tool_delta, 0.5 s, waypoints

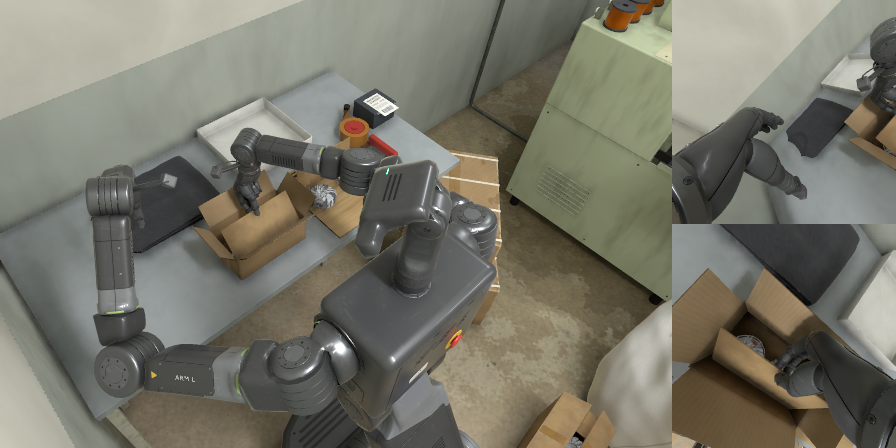R -181 1105 923, 40 81 -44, -58 59 57, 0, tips 15 40 124, 24 54 125, 6 53 125, -10 43 56, -22 41 51. L -401 842 724, -6 98 19, 37 20 -91, 96, tips 15 12 123, 21 -106 124, 4 -106 125, -13 -107 122, -28 -104 102. Base. Camera 2049, 4 78 62, 100 -5 0

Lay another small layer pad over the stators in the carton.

R500501501500500500508t500495500i500505500m500506500r500500500l500500500 L500500500 B500500500
